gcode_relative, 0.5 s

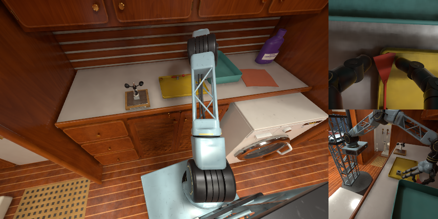R 838 -396 930, -7 -7 -100, -99 14 5, 39, tips 0 -32 176, 30 125 156, 0 30 178, -30 125 157. Base. Camera 13 179 1592, 60 -20 -77, -32 -95 0

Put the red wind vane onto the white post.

G91 G1 X-5.4 Y-0.8 Z5.9 A0.0 B0.0 C0.0 S27.8
M100 (thumb) 0.0 5.4 -0.1
M100 (middle) 0.0 -5.9 -0.1
